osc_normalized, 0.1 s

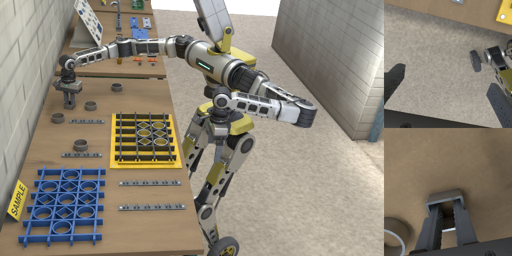R 537 -437 18, 0 0 -100, 67 -74 0, 16. L 325 345 151, 0 0 -100, -49 -87 0, 110. Base. Camera 1223 1248 975, -56 -65 -51, -79 61 10

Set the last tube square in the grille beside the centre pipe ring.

[0.000, 0.000, 0.062, 0.000, 0.000, 0.000, 0.65, 0.000, 0.000, 0.000, 0.000, 0.000, 0.000, -1.00, 0.000, 0.000, 0.000]
